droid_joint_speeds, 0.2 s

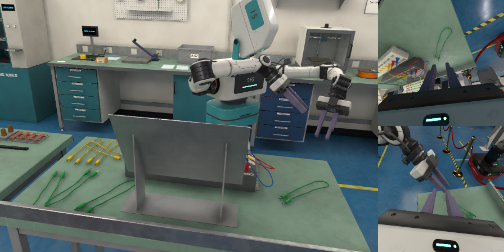R joints 118 35 -91 125 -109 68 71, 477 -9 299, 68 37 -64, 48 -88 0, 30. L joints 100 35 -93 86 -65 53 154, 570 13 207, 21 -65 -73, 95 31 0, 30. Torso joints 358. Base. Camera 1199 -1108 725, -75 53 -39, 57 82 3

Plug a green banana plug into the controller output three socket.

[0.00, 0.00, 0.00, 0.00, 0.00, 0.00, 0.00, 0.76, 0.00, 0.00, 0.00, 0.00, 0.00, 0.00, 0.00, 0.76, 0.000, 0.000, 0.000, -0.59]
